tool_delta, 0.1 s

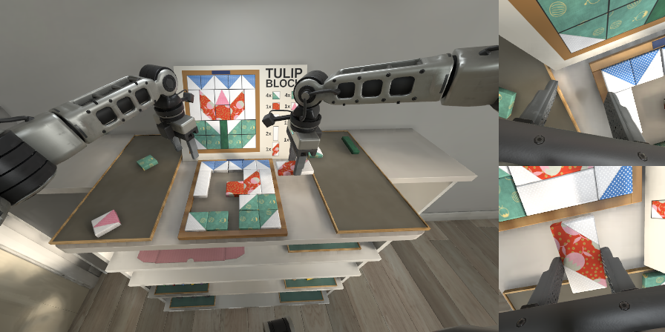R 130 340 381, 1 100 0, -7 0 100, 48. L -195 337 440, 4 100 7, 85 0 -52, 61. Base. Head -11 42. Camera 409, 0 67 74, 100 0 0

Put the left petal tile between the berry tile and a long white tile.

R557498500500501454488 L483467499504503459500 B500500500 E501500
